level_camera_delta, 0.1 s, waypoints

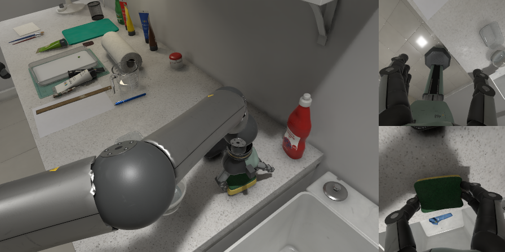R 92 644 459, 7 99 16, 90 -13 42, 75, tips 0 -48 145, 23 44 147, 0 45 147, -23 92 138. L -533 310 561, 0 100 0, 98 0 -18, 126, tips 0 76 145, 23 -74 147, 0 -74 147, -23 -74 147. Camera 1592, -5 68 73, 100 8 0

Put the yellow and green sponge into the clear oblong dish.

R494463502499501501484t500505500i500495500m500494500r500497502 L499500499500500500500
